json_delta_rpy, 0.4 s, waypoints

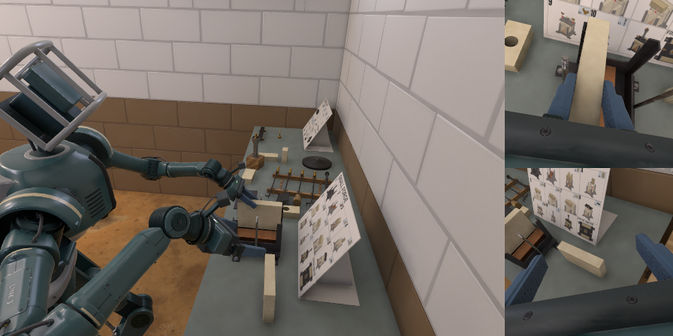R 489 -274 348, 79 30 -54, 36 -93 0, 110. L 627 155 164, 73 -29 -62, -36 -93 0, 32. Base. Camera 347 -861 826, 23 87 -44, 97 -24 2

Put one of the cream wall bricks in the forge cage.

{"right": {"position": {"x": -0.1, "y": -0.2, "z": 0.0}}, "left": {"position": {"x": -0.6, "y": 0.0, "z": -7.2}, "rotation": {"roll": 0.1, "pitch": -0.7, "yaw": 0.3}, "grip": 0.00}, "base": {"forward": 0.0, "left": 0.1, "turn_left": 0.0}}
